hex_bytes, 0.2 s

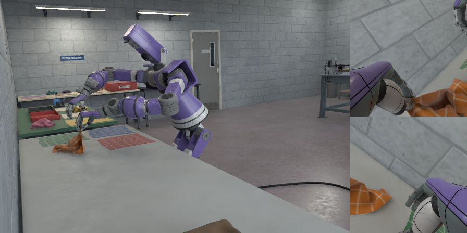R -613 285 1715, -4 99 -10, -81 -9 -58, 51, tips 15 14 125, 21 80 125, 4 80 125, -13 80 121. L -513 312 1464, -53 84 -3, 84 54 6, 0, tips 13 -43 124, 21 -50 125, 3 -48 126, -13 -47 122. Base. Camera 1257, -1 18 98, 100 5 0

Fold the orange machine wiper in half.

800800800800800800769800800800800800800800800800800800800845762725811811820FFF800800800800800800800800800800800800800800800
